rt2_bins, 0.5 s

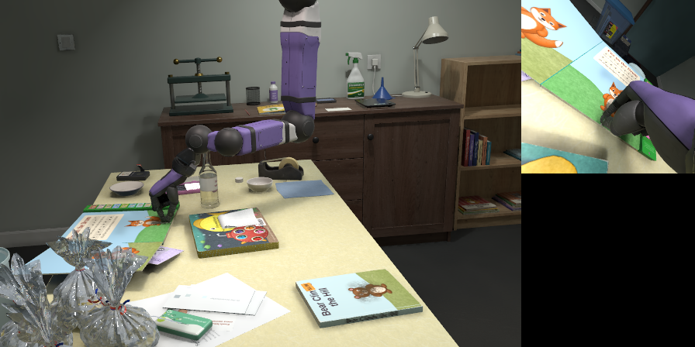R 395 132 24, -6 1 -100, 99 -13 -6, 0, tips 17 48 121, 16 59 122, 6 37 77, -8 29 65, -17 31 57. Base. Camera 270 1517 541, -9 -95 -28, -99 11 -4

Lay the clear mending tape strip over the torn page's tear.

0 128 128 128 128 128 128 238 127 114 128 127 136 129 128 127 132 128 129 132 128 127 132 128 128 128
